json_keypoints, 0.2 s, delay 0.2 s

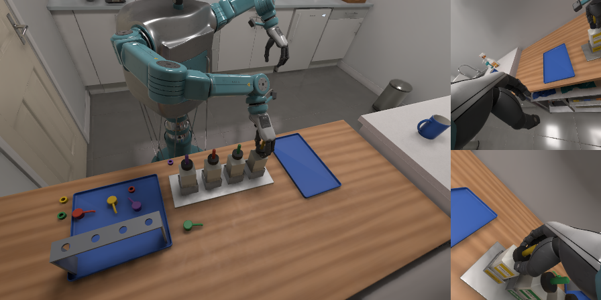R 579 -153 154, 0 0 -100, 83 -55 0, 31, tips 14 24 124, 24 70 125, 6 70 125. L 401 238 278, 0 0 -100, -100 1 0, 46, tips 15 -16 124, 23 -77 125, 6 -77 126. Base. Camera 719 -676 710, -32 59 -75, 82 57 10
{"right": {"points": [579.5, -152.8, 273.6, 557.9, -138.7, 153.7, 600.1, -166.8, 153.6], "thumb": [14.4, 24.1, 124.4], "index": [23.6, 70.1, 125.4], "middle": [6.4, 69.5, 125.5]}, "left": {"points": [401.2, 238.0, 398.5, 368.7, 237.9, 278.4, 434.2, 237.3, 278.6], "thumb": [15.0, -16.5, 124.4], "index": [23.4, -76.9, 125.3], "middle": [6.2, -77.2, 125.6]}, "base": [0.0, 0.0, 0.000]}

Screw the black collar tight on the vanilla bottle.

{"right": {"points": [579.0, -152.4, 274.5, 577.2, -135.8, 154.3, 580.4, -171.1, 154.7], "thumb": [16.5, 36.0, 121.4], "index": [23.6, 64.1, 124.4], "middle": [6.4, 62.6, 123.3]}, "left": {"points": [401.3, 238.3, 398.5, 369.0, 238.1, 278.4, 434.2, 237.5, 278.6], "thumb": [15.2, -16.2, 124.4], "index": [23.4, -77.1, 125.4], "middle": [6.2, -77.2, 125.5]}, "base": [0.1, 0.0, 0.000]}
